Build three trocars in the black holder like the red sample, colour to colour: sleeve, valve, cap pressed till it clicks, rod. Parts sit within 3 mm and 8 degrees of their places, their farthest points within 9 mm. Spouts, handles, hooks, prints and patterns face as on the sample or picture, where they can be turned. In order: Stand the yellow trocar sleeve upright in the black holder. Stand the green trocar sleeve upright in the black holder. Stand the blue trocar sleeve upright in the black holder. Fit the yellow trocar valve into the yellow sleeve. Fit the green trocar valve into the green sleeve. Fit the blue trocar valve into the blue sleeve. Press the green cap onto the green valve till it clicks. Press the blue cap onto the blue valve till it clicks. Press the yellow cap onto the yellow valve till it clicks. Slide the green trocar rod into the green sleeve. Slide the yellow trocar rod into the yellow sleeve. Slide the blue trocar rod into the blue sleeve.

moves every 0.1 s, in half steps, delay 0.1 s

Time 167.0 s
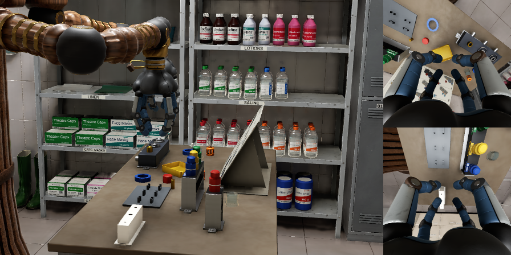C512 R474590649501600500563500423050t500465679i534500679m500535679r465500679e439525551 L471589747500600500408500540040t500530679i530500678m500470678r470500679e422530839

done
